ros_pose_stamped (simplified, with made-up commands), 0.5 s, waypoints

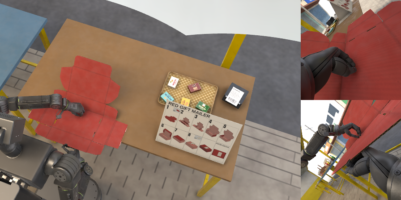R 254 -3 790, -1 99 12, 100 1 0, 2, tips 13 32 104, 18 46 105, 4 46 105, -11 47 102, -23 49 92. L 458 -4 815, 1 0 -100, -43 90 0, 1, tips 14 -33 104, 18 -47 105, 3 -47 105, -10 -47 102, -23 -49 91. Base. Camera -138 -606 2533, 44 12 -89, 34 -94 4
right_pose: {position: {x: 0.2540, y: -0.0027, z: 0.7904}, orientation: {x: -0.467, y: -0.473, z: -0.526, w: 0.531}}
right_gripper: {position: 0.0021}
right_thumb: {thumb_x: 0.0126, thumb_y: 0.0318, thumb_z: 0.1045}
right_index: {index_x: 0.0175, index_y: 0.0465, index_z: 0.1050}
right_middle: {middle_x: 0.0036, middle_y: 0.0465, middle_z: 0.1048}
right_ring: {ring_x: -0.0108, ring_y: 0.0472, ring_z: 0.1021}
right_little: {little_x: -0.0230, little_y: 0.0488, little_z: 0.0922}
left_pose: {position: {x: 0.4580, y: -0.0042, z: 0.8149}, orientation: {x: -0.221, y: 0.975, z: -0.002, w: 0.002}}
left_gripper: {position: 0.0015}
left_thumb: {thumb_x: 0.0136, thumb_y: -0.0328, thumb_z: 0.1040}
left_index: {index_x: 0.0176, index_y: -0.0469, index_z: 0.1051}
left_middle: {middle_x: 0.0031, middle_y: -0.0469, middle_z: 0.1052}
left_ring: {ring_x: -0.0105, ring_y: -0.0472, ring_z: 0.1020}
left_little: {little_x: -0.0228, little_y: -0.0489, little_z: 0.0914}
base: {forward: 0.0000, left: 0.0000, turn_left: 0.000}

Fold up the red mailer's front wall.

right_pose: {position: {x: 0.2843, y: 0.0001, z: 0.8543}, orientation: {x: -0.549, y: -0.443, z: -0.438, w: 0.558}}
right_thumb: {thumb_x: 0.0125, thumb_y: 0.0318, thumb_z: 0.1045}
right_index: {index_x: 0.0175, index_y: 0.0466, index_z: 0.1048}
right_little: {little_x: -0.0230, little_y: 0.0492, little_z: 0.0922}
left_pose: {position: {x: 0.4561, y: -0.0041, z: 0.8070}, orientation: {x: -0.222, y: 0.975, z: 0.001, w: 0.000}}
left_gripper: {position: 0.0000}
left_thumb: {thumb_x: 0.0130, thumb_y: -0.0395, thumb_z: 0.1024}
left_index: {index_x: 0.0174, index_y: -0.0431, index_z: 0.1048}
left_middle: {middle_x: 0.0032, middle_y: -0.0448, middle_z: 0.1045}
left_ring: {ring_x: -0.0105, ring_y: -0.0477, ring_z: 0.1019}
left_little: {little_x: -0.0231, little_y: -0.0490, little_z: 0.0914}
